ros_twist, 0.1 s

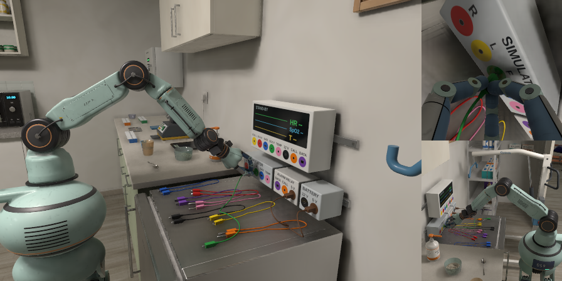R -174 -750 85, -2 -79 -61, -87 -28 40, 4, tips 0 -14 146, 2 1 141, -11 7 146. Base. Camera -1095 -196 483, 90 -36 -24, -38 -93 0

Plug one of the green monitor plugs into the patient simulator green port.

twist: {linear: {x: 0.011, y: -0.005, z: 0.000}, angular: {x: 0.00, y: 0.00, z: 0.00}}
gripper: {position: 0.000}
thumb: {thumb_x: 0.000, thumb_y: 0.000, thumb_z: 0.000}
index: {index_x: 0.000, index_y: 0.000, index_z: 0.000}
middle: {middle_x: 0.000, middle_y: 0.000, middle_z: 0.000}
cmd_vel: {linear: {x: 0.000, y: 0.000}, angular: {z: 0.00}}
